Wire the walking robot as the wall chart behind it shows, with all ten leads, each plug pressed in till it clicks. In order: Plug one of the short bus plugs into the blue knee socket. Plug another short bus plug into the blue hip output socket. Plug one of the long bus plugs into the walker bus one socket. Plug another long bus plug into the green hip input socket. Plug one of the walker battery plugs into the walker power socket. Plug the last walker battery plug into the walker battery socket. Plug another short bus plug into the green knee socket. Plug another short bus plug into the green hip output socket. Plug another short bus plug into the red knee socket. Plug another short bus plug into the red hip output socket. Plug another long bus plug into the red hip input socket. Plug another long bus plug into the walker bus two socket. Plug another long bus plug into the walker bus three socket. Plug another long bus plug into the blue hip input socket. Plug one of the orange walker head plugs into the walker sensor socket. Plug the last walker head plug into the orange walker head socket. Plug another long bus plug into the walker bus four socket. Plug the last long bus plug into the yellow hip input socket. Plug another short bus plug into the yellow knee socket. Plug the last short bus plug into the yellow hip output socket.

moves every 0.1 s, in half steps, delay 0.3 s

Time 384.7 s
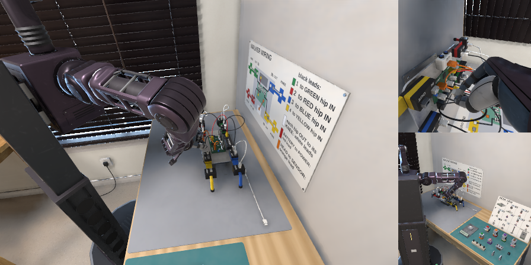C537 R495624392576562520478496597001t513529604i513549605m506538553r491536547l482535542e485541326

R499514502
R499506502
hold
hold
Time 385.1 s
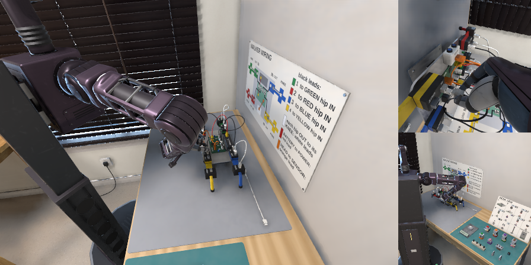C537 R497630393582557512487498599001t513529604i513549605m506538553r491536547l482535542e486552328

hold
R499506502503502497500
R499510502507502496500
hold
R498502501
hold
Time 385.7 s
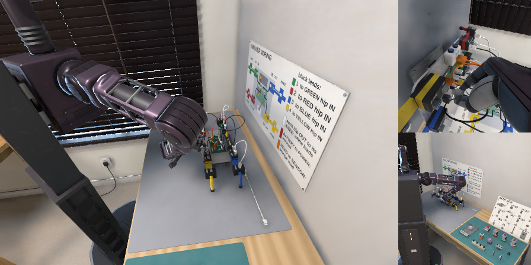C537 R497630393582556512488496599001t513529604i513549605m506538553r491536547l482535542e486554328

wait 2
R501502502
hold
R500506500504502501500
R498508501511504503500
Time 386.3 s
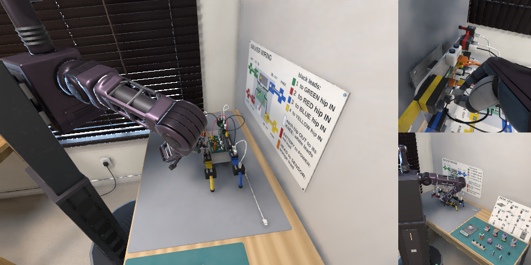C537 R497631393583555513488495599001t513529604i513549605m506538553r491536547l482535542e485554328

R498510501519506503500
R498510501521506503500t505520492r500501500
R500508500515504502500
hold
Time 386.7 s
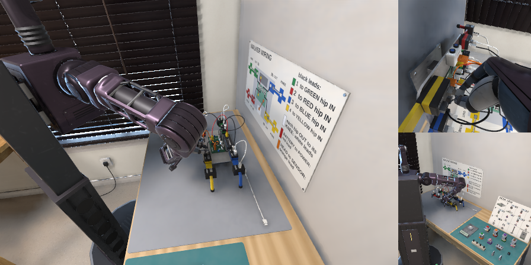C537 R497632393582555514490490599001t511529604i513549605m506538553r491536547l482535542e485556328

hold
R501504502500500500500
R501506502507502502500
R500508500515506502500
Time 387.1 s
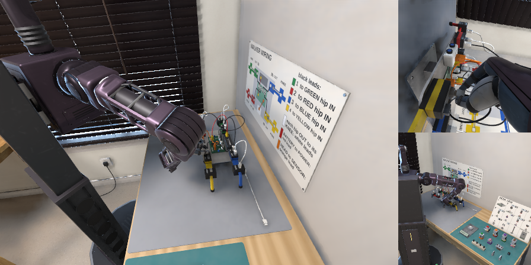C537 R497633393582555517492480598001t510529604i513549605m506538553r492536547l482535542e485558328

R498510501522508504500
R498512501526508505500t508520492
R501512502524508504500
R501514502519506503500
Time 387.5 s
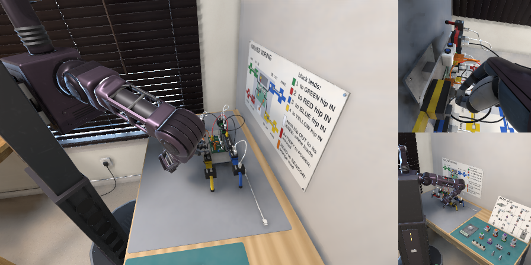C537 R497633393582554519495474596001t510530604i513549605m506538553r492536547l482535542e484559328

R501512502511504501500
hold
R501510504501500502500t512519493
hold
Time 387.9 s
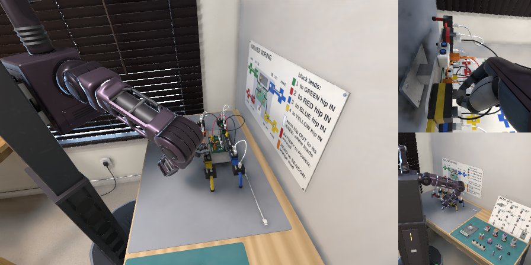C537 R496634393582552524500458591001t508531603i513550605m506538553r492536547l482535542e483565329

hold
R501502502
R501496504t511514495i503485494
R501496504t504505499i501495499
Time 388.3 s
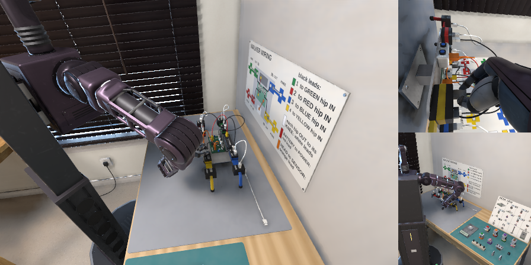C537 R496634393582552524500457590000t508531603i513550605m506538553r492536547l482535542e483565329

R501498504t499499500i499501500
Rt499497500i499503500
Rt499496500i499504500
hold
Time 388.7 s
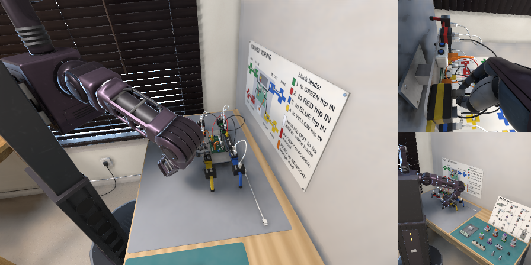C537 R497634393582553524500458591002t508529604i514551606m506538552r492536547l482535542e483564329

hold
Rt503499500m500499504r500499504l500499503
Rt504499500m500499503r500499503
Rt504498501m500499506r500498505l501498505
Rm500500504r500500503l500499502
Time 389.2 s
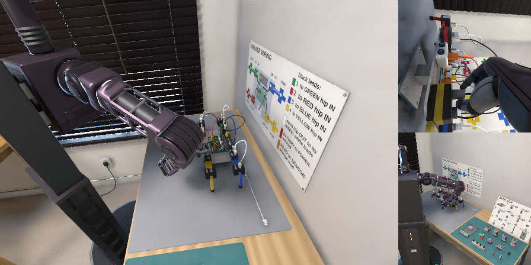C537 R497634393582553524500458591008t507526604i513555606m506538552r492536547l482535542e483564329

R498500501r500500503l500500501
Rt502499500m500500502r500500502l500500501
Rt502498500
R496498501496500499500m500500502
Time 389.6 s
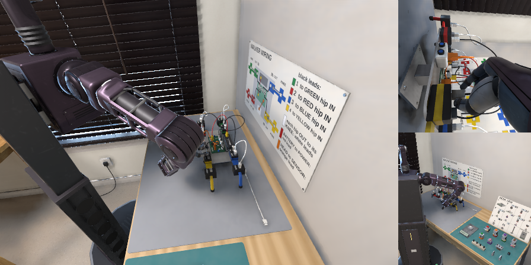C537 R497634393582553524500458591008t511525604i513555606m506537559r492535553l482533547e483564329

R494494500491498498500r500499501l500500501
R484488496485496498500
R477480490477496498500l501500501
R477478477475500500500t500498500i500502499m499500501l501500501
R489480459480510503500r500500501
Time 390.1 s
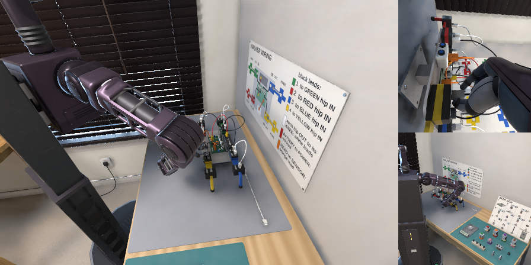C537 R496633393582553523499461592009t513524604i513555606m506537561r492534554l482533548e484562328

R518488443487520506500i500502500m500500501l500500501
R551496435492530508500
R577502432497536511500
R589506431499540513500
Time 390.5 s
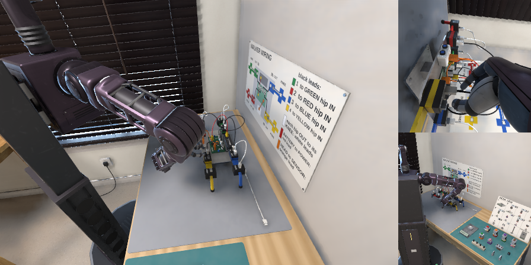C537 R493629386582557512503476597012t513522604i513556605m505537562r492534555l482533549e484554326

R595506431499540511500
R595506431499540511500
R597504430499542511500
R595504431499542513500
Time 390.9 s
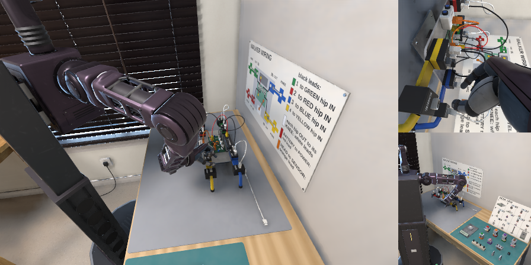C537 R506630373578562493525479595013t513521604i513557606m505537562r492534556l482533550e485548326

R590508433499540513500
R580510437499540511500
R562518444497540511500
R538528457497540513500
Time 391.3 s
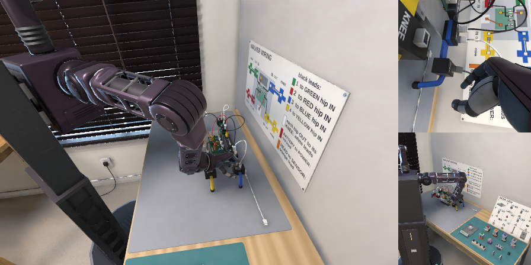C537 R528632356566569470555483582013t513521604i513557606m505537562r492534556l482533550e486541326

R521534463499540513500
R514538467499540513500
R512540466497540511500
R510540466497538511500
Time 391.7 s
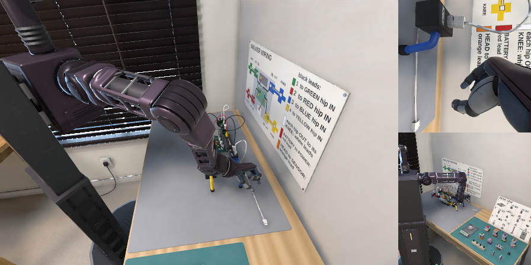C537 R539637344549573453577490563013t513521604i513557606m505537562r492534556l482533550e486545327

R508540469499532511500
R509540471500524506500
R506534476499514504500
R504526482
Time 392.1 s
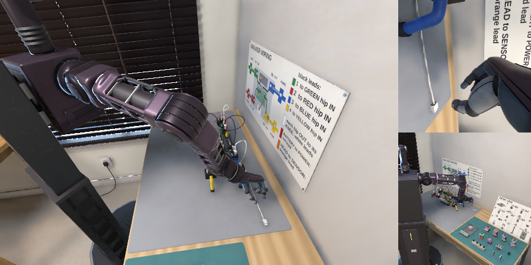C537 R541644337530576442590496543013t513521604i513557606m505537562r492534556l482533550e486551328

R502514491
hold
hold
R498498501
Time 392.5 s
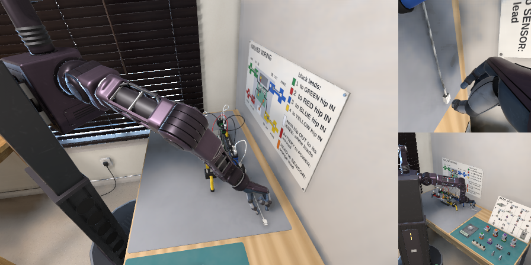C537 R542652332520577439595501532013t513521604i513557606m505537562r492534556l482533550e486558330

hold
R498500501
R499504498
R500510494e502508508
R503516489500502500500
R505518486
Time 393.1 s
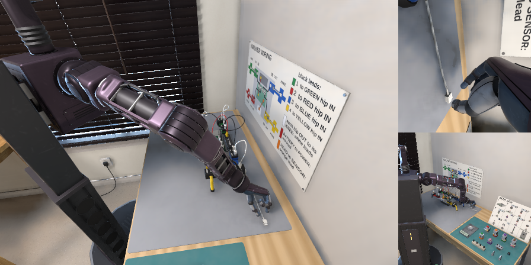C537 R542652331521577439595500532013t513521604i513557606m505537562r492534556l482533550e486558330

R502520485
R503516487
R502512491
R500508494
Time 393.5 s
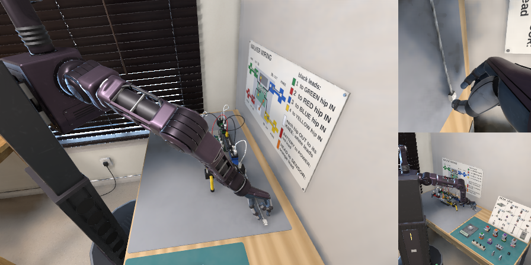C537 R543655329520577439595500531013t513521604i513557606m505537562r492534556l482533550e486561331

hold
hold
hold
Rt500505500i500494500
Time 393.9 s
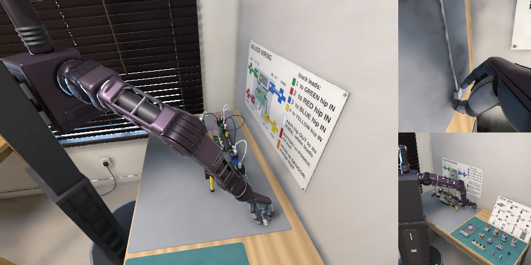C537 R544658327520577439595500531013t513521604i513557606m505537562r492534556l482533550e485563332

hold
Ri500494500
Rt500504500i501494500
Ri501494500
Rt499500500i500497499
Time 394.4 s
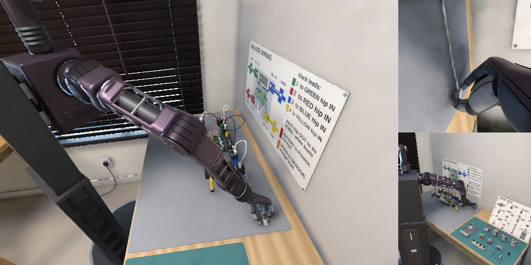C537 R544658327520577439595500531007t513525604i513553606m505537562r492534556l482533550e485563332

Rt500505498i501492497m500500499r500500499
Rt501512496i502488495m500500497r500500497l500500498
Rt502516494i503486494l501500498
Ri502487495m500500497l501500498
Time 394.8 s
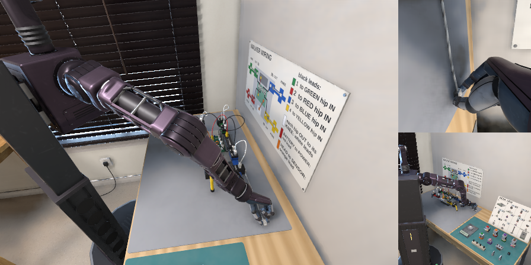C537 R544658327520577439595500531004t513526605i513549606m505537562r492534556l482533550e485563332

Rt502515495m500500497r500500498l501500498
Ri502486495r500500498
Rm500500497r500500498l500500498
hold
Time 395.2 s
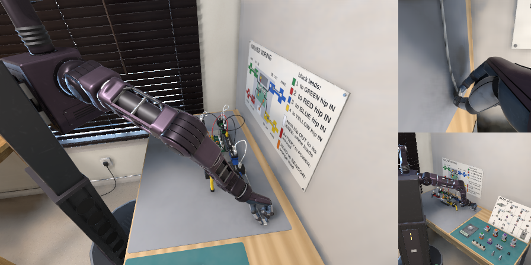C537 R544658327520577439595500531002t513527604i514548605m506537559r492534553l483533548e485563332

R499500502m500500498r500500498l500500498
R498498501m500500498r500500498
R491486498501506502500
R486472493499514502500
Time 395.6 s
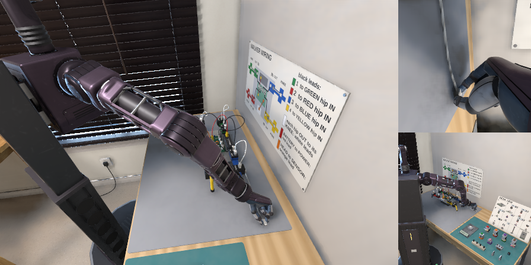C537 R544658327520577439595500531002t513528604i515548606m506537556r492533551l482533546e485563332

R478466487497524503500t503514496i501486494m500501499r500501499l500501499
R469470484497530505500
R464476481499536504500
R461480479500538506500
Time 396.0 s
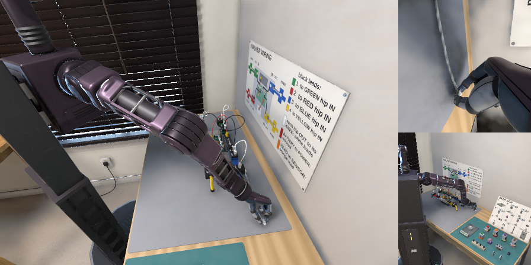C537 R542656326517577438596501527002t512528604i515548606m506537554r492533549l482533544e486561331

R461486479498538507500t503515495i502487495r499501499l500501499
R461486477498538507500
R461488477500540506500
R461490477500540506500
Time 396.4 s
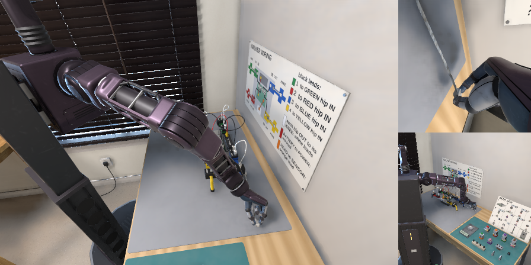C537 R534650321497576436600505501003t513527604i514547605m506538553r492534548l482534544e486555329

R461490477500540506500r500501499
R459490478502538506500
R457490478502538506500
R455494479502540506500
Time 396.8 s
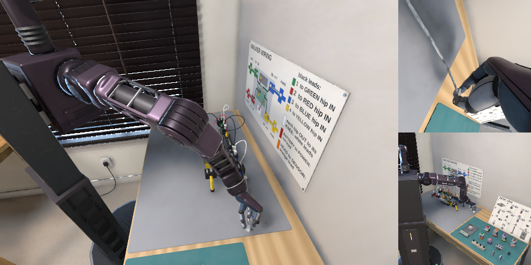C537 R526648316476576439596509474003t514527604i514548605m506538553r491535547l482535543e486553329

R454494481502540506500
R454494481501540504500
R450494484503538503500
R447496487503538503500
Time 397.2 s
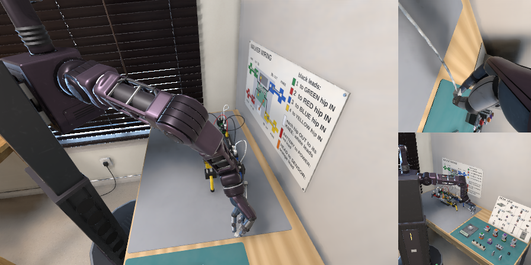C537 R516647312457575449585513449003t514527604i514548605m506538553r491536547l482535543e486550328

R445496490503538503500
R444498490501540504500
R438500494501540502500
R434500499501538502500
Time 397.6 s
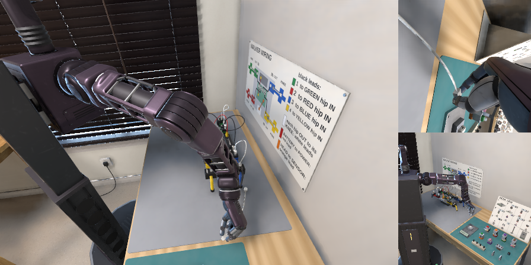C537 R507646309446575462570516430003t514527604i514548605m506538553r491536547l482535543e486548327

R431502504501538502500
R427504507500538500500
R425506512500536500500
R424506518498536501500
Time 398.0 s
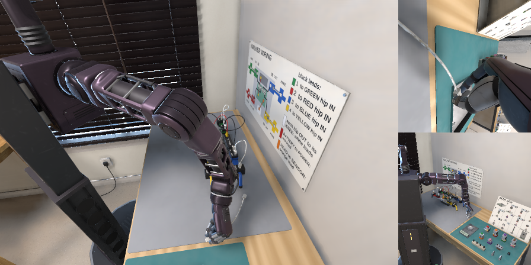C537 R493646309436574481546518413003t514527604i514548605m506538553r491536547l482535543e486546326

R424506527496536499500
R426506532494536500500
R428506540490534501500
R429506546488532501500
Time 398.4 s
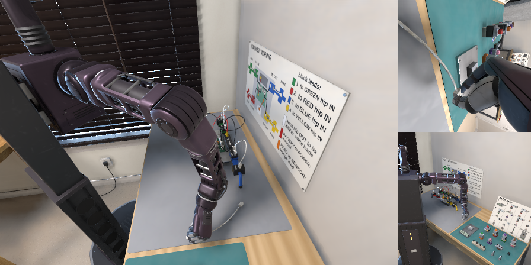C537 R478648312433574498522517404003t514527604i514548605m506538553r491536547l482535543e485545326

R435506553485530500500
R442504555485526500500
R449506557486522502500
R456506553486520504500
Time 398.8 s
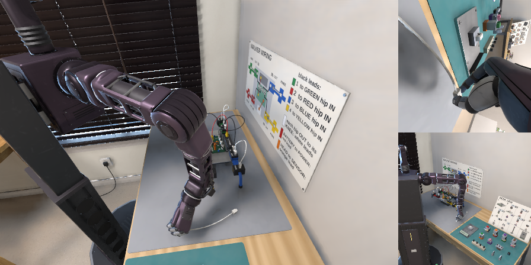C537 R465649319434575507501511401003t514527604i514548605m506538553r491536547l482535543e485547326

R463506547488518503500
R466506542490516501500
R470508535492512500500
R475510530492510502500
